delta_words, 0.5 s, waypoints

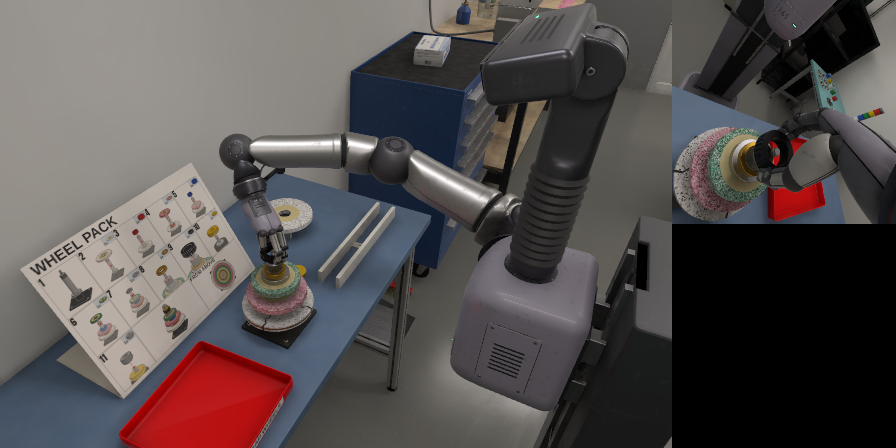R -125 605 745, 1 100 0, 50 -1 -86, 44, tips 12 11 105, 20 68 105, 6 68 105, -9 36 47. Base. Camera 806, 0 59 81, 100 0 0

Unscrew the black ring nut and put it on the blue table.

R right 5 up 20 away 43 cw 17 close 15t502526494i499485498m499486497r500500500 B500500500
